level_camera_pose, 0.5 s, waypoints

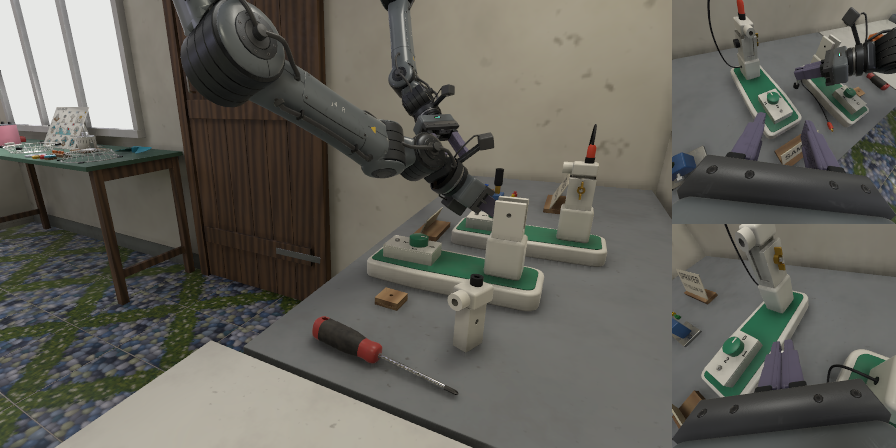R 314 230 720, 81 56 14, 13 5 -99, 5. L 276 148 940, 27 57 -78, -94 0 -33, 51. Base. Camera 1127, -1 32 95, 100 2 0
R578558430581556514513505401005 L569537485527557422406500467051 B500500500

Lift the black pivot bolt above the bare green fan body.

R567549428587544521496549413000 L565537460487557419401500516041
